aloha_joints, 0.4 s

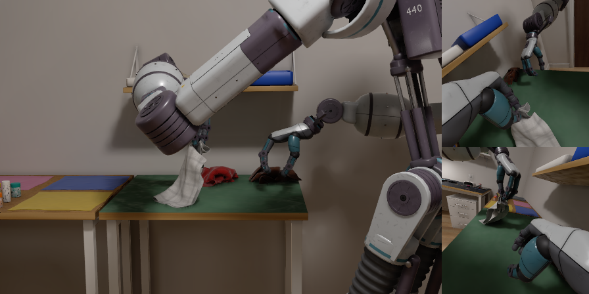R joints 7 46 -21 124 44 -46 20, 489 -149 843, 2 37 -93, 91 37 17, 37, tips 21 30 153, 30 86 154, 6 87 155. L joints 54 31 -43 97 78 -81 -43, 634 50 943, -4 -2 -100, -3 100 -2, 0, tips 22 -45 153, 30 -65 155, 6 -60 154. Torso joints 540. Base. Camera -784 1398 1202, 69 -71 -14, -72 -70 -1
[0.948, 0.545, -0.746, 1.700, 1.366, -1.417, -0.748, 0.00, 0.022, -0.045, 0.153, 0.030, -0.065, 0.155, 0.006, -0.060, 0.154, 0.130, 0.804, -0.374, 2.170, 0.765, -0.795, 0.340, 0.31, 0.021, 0.030, 0.153, 0.030, 0.086, 0.154, 0.006, 0.087, 0.155, 0.540, 0.000, 0.000, 0.000]

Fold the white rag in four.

[0.989, 0.526, -0.778, 1.656, 1.432, -1.496, -0.948, 0.00, 0.023, -0.062, 0.147, 0.029, -0.054, 0.150, 0.007, -0.055, 0.152, 0.130, 0.804, -0.374, 2.170, 0.765, -0.794, 0.340, 0.30, 0.021, 0.030, 0.153, 0.030, 0.087, 0.154, 0.006, 0.087, 0.155, 0.540, 0.000, 0.000, 0.000]
